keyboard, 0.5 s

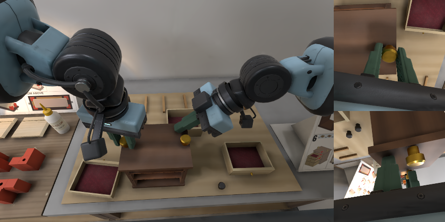R 34 329 221, -68 73 -3, 5 1 -100, 0. L -99 324 177, 0 100 0, -98 0 22, 24. Base. Head -3 50. Camera 520, 0 77 64, 100 0 0

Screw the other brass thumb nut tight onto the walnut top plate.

L> e64 x3
